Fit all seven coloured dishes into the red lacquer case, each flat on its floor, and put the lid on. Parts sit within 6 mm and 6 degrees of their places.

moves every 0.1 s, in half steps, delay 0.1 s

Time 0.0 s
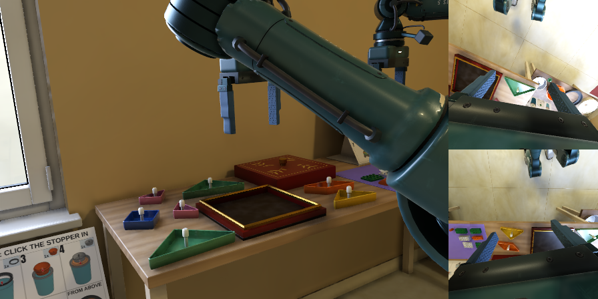C511 R597523476500600500427500431110e670474456 L515525425500600500427500432110e502482351

hold
B502499499
B509495496
B518489492
B528484488
B536479484
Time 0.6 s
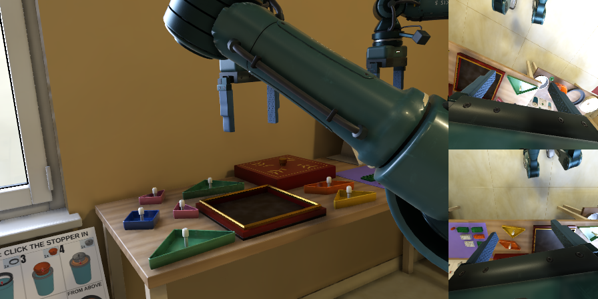C511 R598523483500600500426500433110e670474462 L515525434500600500426500433110e500482361

B543475481
B549470478
B554467476
B557465474
B559464473
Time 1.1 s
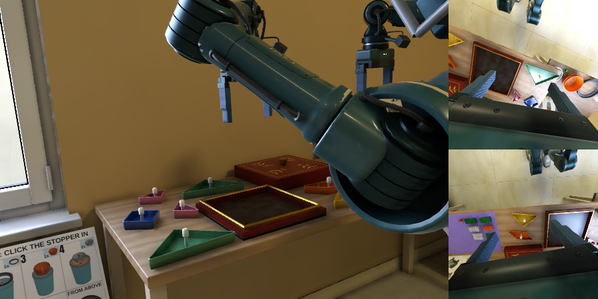C511 R602523513500600500421500439110e672474486 L515525471500600500420500440110e495482399

B560464473
B560464473
B558465474
B554467476
B549470478
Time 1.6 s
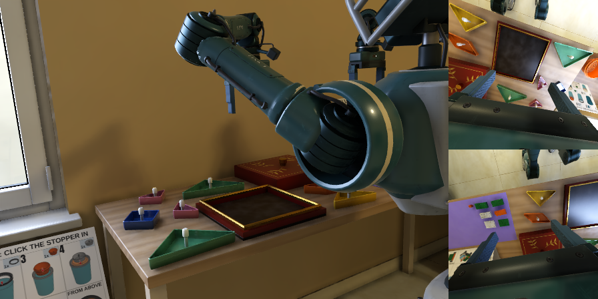C511 R611523549500600500415500447110e678474515 L520525515500600500415500447110e493482445

B544474480
B537479483
B529484487
B520488491
B511493496
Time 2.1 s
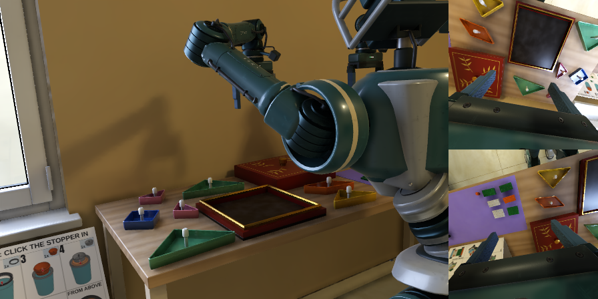C511 R617523569500600500413500452110e682474531 L525525540500600500412500452110e494482472

hold
hold
hold
hold
hold
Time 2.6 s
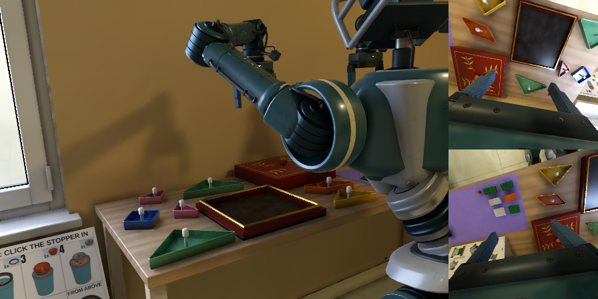C511 R617523569500600500412500452110e682474532 L525525541500600500412500452110e494482473

L510506502500502500462
L524512505
L545522512500506500500
L563532515500508500500
L579542519500510500500
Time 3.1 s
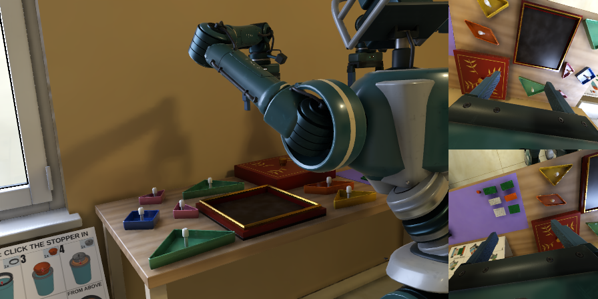C511 R617523569500600500412500452110e682474532 L533529543500600500410500456083e497483477

L587548520500510500500e540506544
L589552521500510500500e546508547
L589556521500510500500e548512547
L586560522500510500500
L582562520501510498500
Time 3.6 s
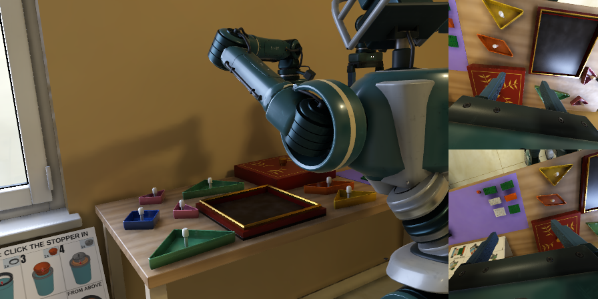C511 R617523569500600500412500452110e682474532 L556543548499600500407499464072e509486490

L579566519501510498500
L577570518500510500500
L570578518500508500500
L565582516501508498500
L557588514503506499500e545540533
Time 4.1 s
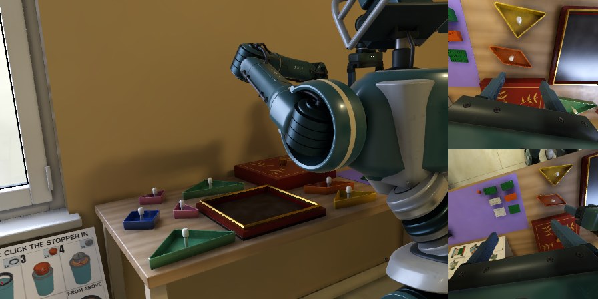C511 R617523569500600500412500452110e682474532 L575563552500600499404500472072e521496501

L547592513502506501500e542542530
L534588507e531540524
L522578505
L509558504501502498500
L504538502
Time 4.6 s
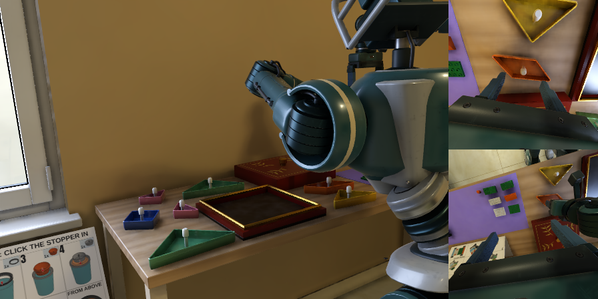C511 R617523569500600500412500452110e682474532 L584583554500600500403500475072e529506507

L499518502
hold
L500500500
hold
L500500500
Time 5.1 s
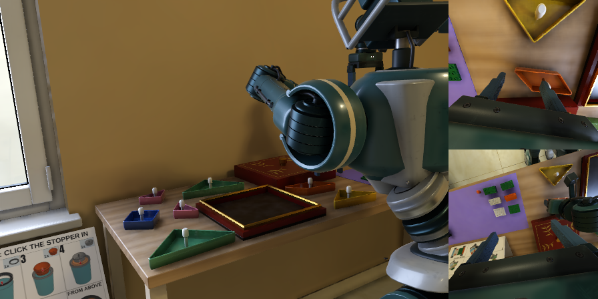C511 R617523569500600500412500452110e682474532 L584586554500600500403500476072e529507508

hold
L496500500
L487500499
L473500498
L456500497
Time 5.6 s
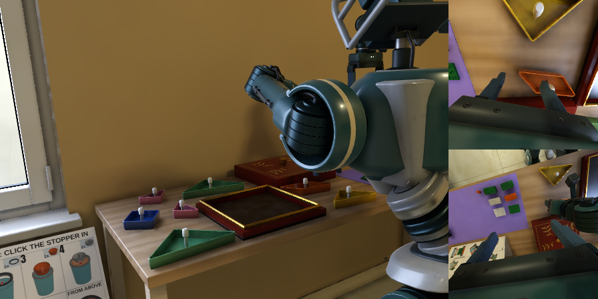C511 R617523569500600500412500452110e682474532 L581586554500600500403500475072e527507507

L445500497
L441500497499500502500
L449500499
L464498498
L479500498
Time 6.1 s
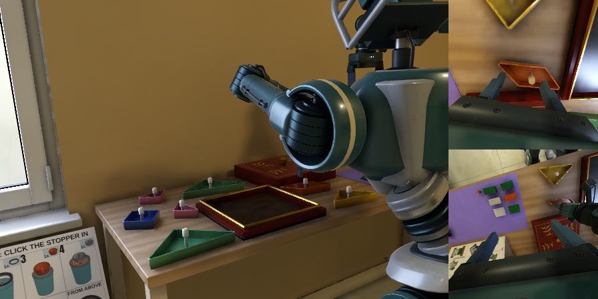C511 R617523569500600500412500452110e682474532 L568586554500600500403500476072e517506504

L492500499
hold
hold
L491520501501500498460
L484538502501500498460
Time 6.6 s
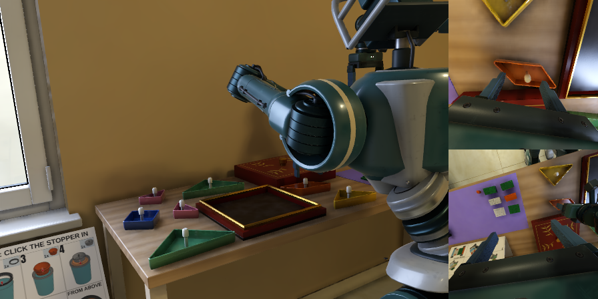C511 R617523569500600500412500452110e682474532 L567587554500600500403500476067e516507504

L486540503499500497460
L495528502500500500460
L500516500500500500460
L500506500500500500460
hold
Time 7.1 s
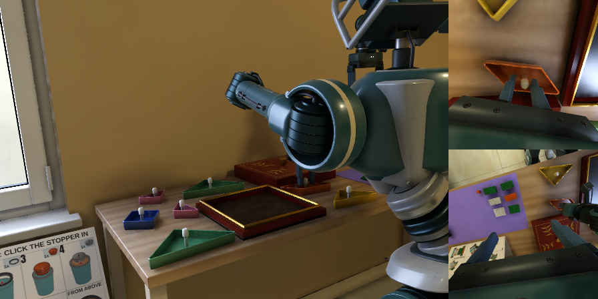C511 R617523569500600500412500452110e682474532 L565593554501600500403501476022e515511504

hold
hold
L500498500
L500486500e502484496
L500470500
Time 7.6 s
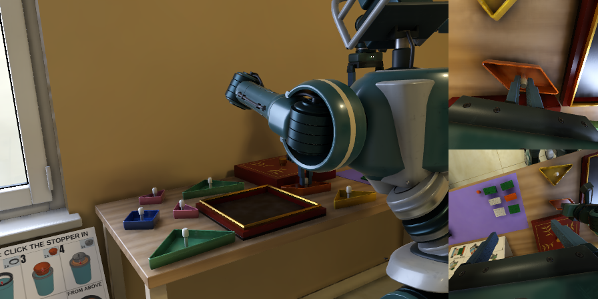C511 R617523569500600500412500452110e682474532 L565593554501600500403501476014e515510504

L500448500
L495430496
L477428488500498500500
L454440481500496500500
L430462471500494500500
